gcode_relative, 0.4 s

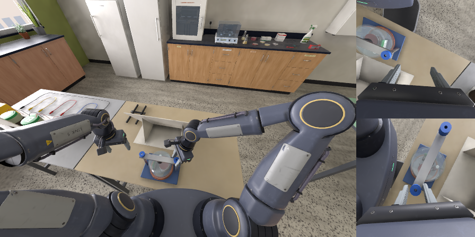R 292 15 166, -12 32 -94, 94 35 0, 38. L 325 296 211, 0 0 -100, -17 99 0, 80. Base. Head 1 48. Camera 51 2 744, 67 1 -74, 2 -100 0

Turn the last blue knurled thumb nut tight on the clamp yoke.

T1 G91 G1 X0.7 Y-2.0 Z-2.1 A-13.1 B-4.5 C0.6 S38.4
